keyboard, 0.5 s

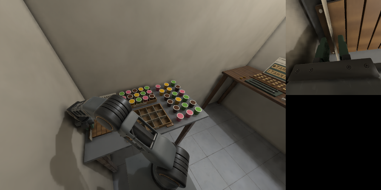R -367 616 325, 0 100 0, 94 0 34, 24. Camera 662, 0 70 72, 100 0 0

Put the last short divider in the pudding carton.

> f5 x12
